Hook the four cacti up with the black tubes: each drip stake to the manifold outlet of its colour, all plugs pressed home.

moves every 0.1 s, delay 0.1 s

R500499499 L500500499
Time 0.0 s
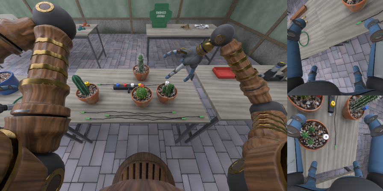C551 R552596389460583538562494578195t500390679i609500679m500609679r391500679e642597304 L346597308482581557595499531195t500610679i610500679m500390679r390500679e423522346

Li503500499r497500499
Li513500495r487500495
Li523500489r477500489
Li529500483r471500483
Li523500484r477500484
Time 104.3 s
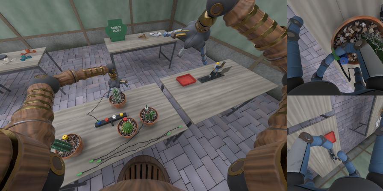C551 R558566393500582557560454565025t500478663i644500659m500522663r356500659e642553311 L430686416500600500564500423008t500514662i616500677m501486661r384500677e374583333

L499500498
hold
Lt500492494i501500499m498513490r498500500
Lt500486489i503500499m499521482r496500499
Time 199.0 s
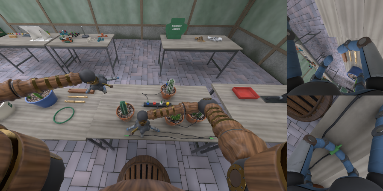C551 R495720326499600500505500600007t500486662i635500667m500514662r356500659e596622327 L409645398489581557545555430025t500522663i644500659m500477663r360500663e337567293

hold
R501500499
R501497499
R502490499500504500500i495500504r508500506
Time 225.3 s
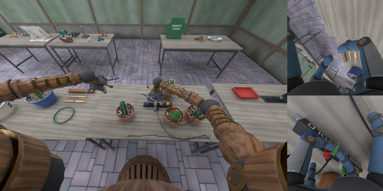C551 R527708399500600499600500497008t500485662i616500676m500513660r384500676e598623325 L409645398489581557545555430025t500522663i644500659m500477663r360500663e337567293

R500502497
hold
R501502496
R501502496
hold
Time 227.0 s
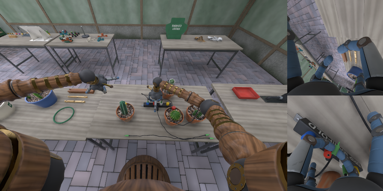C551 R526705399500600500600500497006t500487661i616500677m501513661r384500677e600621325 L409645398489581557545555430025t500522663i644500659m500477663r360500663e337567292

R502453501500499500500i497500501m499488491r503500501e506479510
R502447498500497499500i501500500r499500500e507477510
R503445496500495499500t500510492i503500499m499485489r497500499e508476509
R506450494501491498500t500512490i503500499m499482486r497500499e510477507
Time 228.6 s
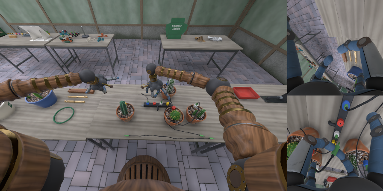C551 R528672391527596490549495587006t500487662i615500678m501513661r385500678e594593340 L409645398489581557545555430025t500522663i644500659m500477663r360500663e337566293

R500543501494498497500e473518503
R500547500e479520500
R501545499500500499500e484520497
R501535498e487517497
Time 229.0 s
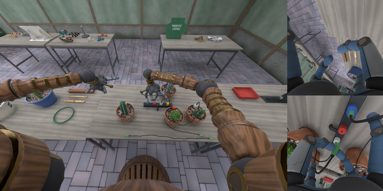C551 R528690392532593483546501589006t500487662i615500678m501513661r385500677e585601340 L409645398489581557545555430025t500522663i644500659m500477663r360500663e337566292

R501521498
R501509499
R501503499501500501500t500516487m499477481
Rt500512491i498500501m499482486r503500501
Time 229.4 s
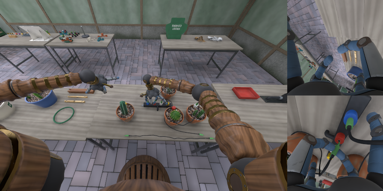C551 R528699392532593483546500589006t500487662i615500678m501513661r385500677e584604339 L409645398489581557545555430025t500522663i644500659m500477663r360500663e337566292

Rt500509494i495500502m499487491r505500502
Rt500508495i498500501m499489493r502500501
Rt500508494r499500500
Ri503500499m500488492r497500499
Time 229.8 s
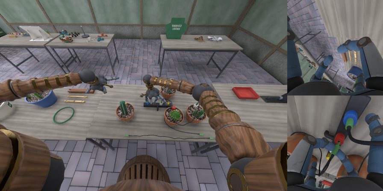C551 R528699392532593483546500589007t500486663i612500679m500513661r388500679e584604339 L409645398489581557545555430025t500522663i644500659m500477663r360500663e337567292

hold
R502500497499500498500
R503500497498500497500
R502501498499500498500
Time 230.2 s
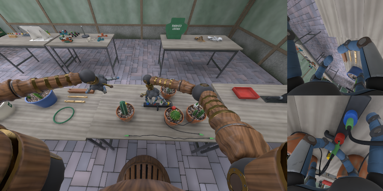C551 R529699391534593482546500589007t500486663i614500678m501513662r386500678e582604340 L409645398489581557545555430025t500522663i644500659m500477663r360500663e337567292

R502502499
R501503499
R500503499
R498503499
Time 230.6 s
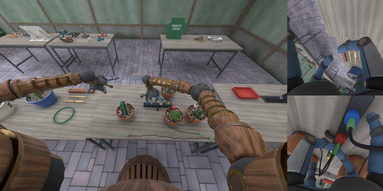C551 R529700391535592482546500589007t500486663i614500678m501513662r386500678e582605340 L409645398489581557545555430025t500522663i644500659m500477663r360500663e337566292

R498502500
Rt500510492i501500499m500487490r498500499
Rt500512491m500484488
Rt500513489m500481485
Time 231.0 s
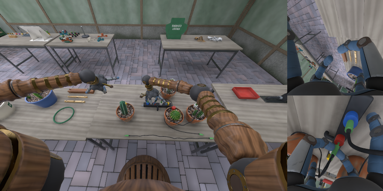C551 R528701392535592482546500589007t500486662i614500678m500513661r385500678e581605340 L409645398489581557545555430025t500522663i644500659m500477663r360500663e337567293

Rt500515488m501479483
Rt500520483i501500499m501472475
R499501499t500522479m501468468
R498501500t500523479i501500500
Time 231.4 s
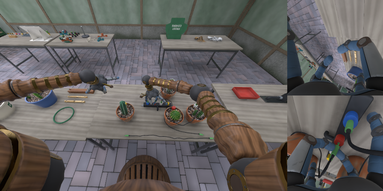C551 R528701392535592482546500589006t500487662i615500677m500513661r384500677e580605340 L409645398489581557545555430025t500522663i644500659m500477663r360500663e337567293

Rm501467467
R498502500
R498503500
R498506500
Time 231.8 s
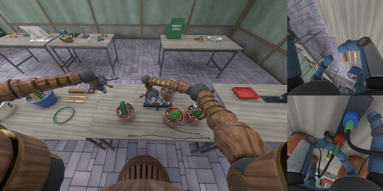C551 R528701392535592482546500589006t500487662i616500677m499513661r384500677e580605340 L409645398489581557545555430025t500522663i644500659m500477663r360500663e337567293

R498509500
R499511501
R501512501t500520483i499500500m506472473
R502508499t500516486
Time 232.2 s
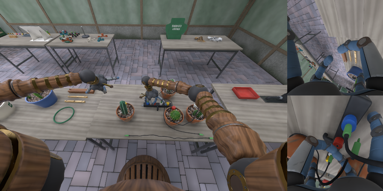C551 R527705392535592482546500589000t500493657i616500677m495506656r384500677e578607340 L409645398489581557545555430025t500522663i644500659m500477663r360500663e337567293

R502506497m505474475
Rt500517485m505474474
R502505498t500517485
hold
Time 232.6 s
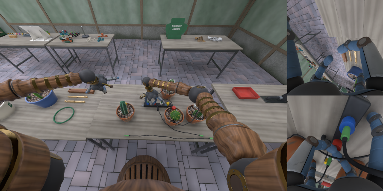C551 R527706393533593483546500589000t500494658i615500677m495506657r384500677e579608339 L409645398489581557545555430025t500522663i644500659m500477663r360500663e337567293

Rm505473473
R501500499500500500500t500517485
hold
R501500499t500518484
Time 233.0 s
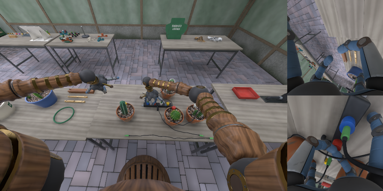C551 R527705392532593483546500589000t500494658i615500677m495506658r384500677e580608339 L409645398489581557545555430025t500522663i644500659m500477663r360500663e337567293

hold
Rm505473472
R501500499t500516486i499500500m505475476r501500500
R501498499t500499505i531500480m505500505r470500480
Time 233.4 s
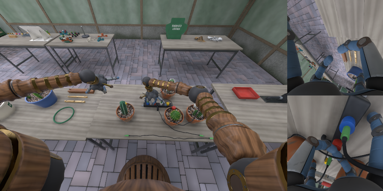C551 R527705392533593483546500589000t500494658i615500677m495506658r384500677e580608339 L409645398489581557545555430025t500522663i644500659m500477663r360500663e337567293

R501495499t500500504
R502490498t500501503i526500483m505498504
R503484496501501501500t500505501m504495502
R504476495501502501500m503494500r497500498
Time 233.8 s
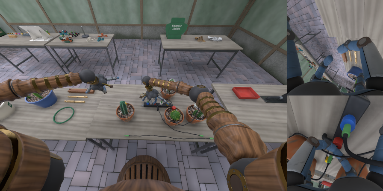C551 R528701392532593483547500588000t500492665i646500657m497507665r355500658e582606339 L409645398489581557545555430025t500522663i644500659m500477663r360500663e338566292

R505473494501502501500t500505496m503493496r499500500e513489501
R505472493501503502500t500511489i496500503m503482487r504500504e515488500
R506471493502504503500t500516484i492500507m503475479r507500506e519490498
R505472492502504503500t500514487i492500507m503478482r508500506e518492497
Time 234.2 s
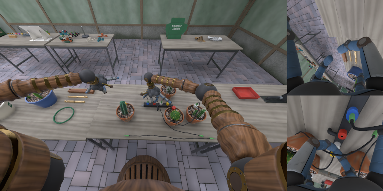C551 R529690389529595485550499586000t500493665i643500660m497506665r357500660e591602338 L409645398489581557545555430025t500522663i644500659m500477663r360500663e337567292

R505472491502504504500t500513489i492500506m503480485r508500506e519493496
R505472491503504504500i492500506m504482486r508500506e519494495
R505472491503504505500t500512490i492500506r508500505e520494494
R504472490503505505500i492500505m504483487r508500505e519494494
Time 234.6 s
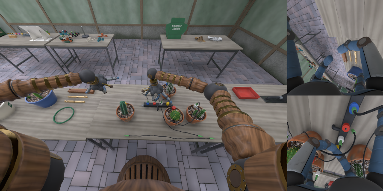C551 R530678386522597488555498583000t500493665i634500668m496505666r367500668e601599335 L409645398489581557545555430025t500522663i644500659m500477663r360500663e337567292

R504473490503505505500t500511490i493500505r508500505e519495493
R503473489504505506500i497500502m504484487r508500505e520497491
R503473488504505507500t500511491i496500502m504484488r508500505e520498490
R503473487504505507500i501500499r509500504
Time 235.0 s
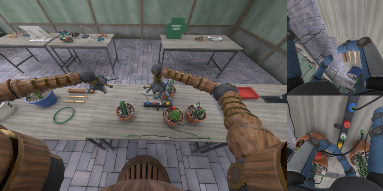C551 R531666382512599493562498579000t500493665i626500673m497505666r376500673e611597331 L409645398489581557545555430025t500522663i644500659m500477663r360500663e337567292

R503475486504505507500r506500503
R502478486504505506500r505500502
R501483487503504505500r503500501
R501488490502503504500i505500497
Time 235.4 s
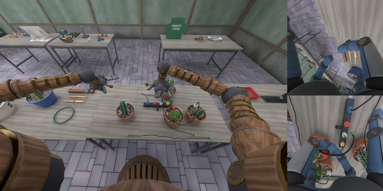C551 R531656377502600499567499574000t500493665i624500674m497505666r384500677e619598326 L409645398489581557545555430025t500522663i644500659m500477663r360500663e337567293

R501494494501502502500
hold
hold
R501499499
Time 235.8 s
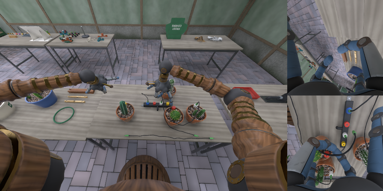C551 R531655376501600500569500573000t500493665i629500671m497505666r385500677e621598324 L409645398489581557545555430025t500522663i644500659m500477663r360500663e337567293

hold
R501499498
hold
hold
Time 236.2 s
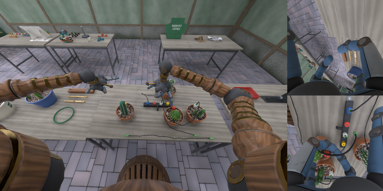C551 R531655375501600500569500573000t500493665i629500671m497505666r385500677e621598324 L409645398489581557545555430025t500522663i644500659m500477663r360500663e337567293

hold
hold
hold
hold
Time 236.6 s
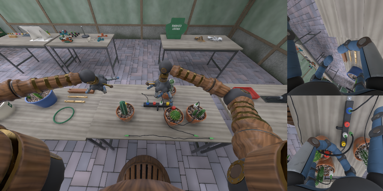C551 R531655375501600500569500573000t500493665i629500671m497505666r385500677e621598324 L409645398489581557545555430025t500522663i644500659m500477663r360500663e337567293

hold
hold
hold
hold
